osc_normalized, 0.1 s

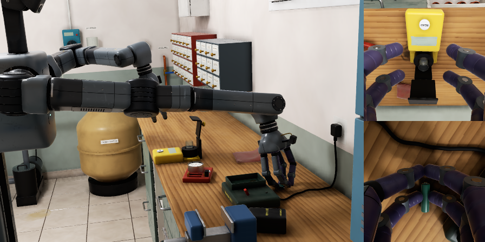R 875 -209 25, 18 -24 -96, -83 -56 -1, 0, tips 22 -7 175, 22 8 176, -22 14 176, -22 -12 176. L 519 230 199, 22 -1 -97, 4 100 0, 59, tips 22 39 176, 22 -39 176, -22 -39 176, -22 40 176. Camera 322 -1485 578, 16 96 -23, 98 -18 -5

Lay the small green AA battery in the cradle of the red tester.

[0.000, 0.004, 0.003, 0.000, 0.000, 0.000, 1.00, 0.000, 0.000, 0.000, 0.000, 0.000, 0.000, 0.000, 0.000, 0.000, 0.000, 0.000, 0.000, 0.000, 0.000, 0.000, 0.000, 0.000, 0.000, 0.21, 0.000, 0.000, 0.000, 0.000, 0.000, 0.000, 0.000, 0.000, 0.000, 0.000, 0.000, 0.000]
